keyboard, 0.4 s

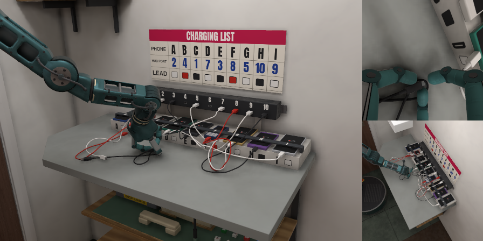R -110 483 1096, 28 86 43, 96 -26 -10, 21, tips 0 -19 136, 16 9 136, -17 10 136. Base. Camera 491, -1 33 95, 100 3 0

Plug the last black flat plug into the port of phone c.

> a5 f3 s4 middle 1 -1 0
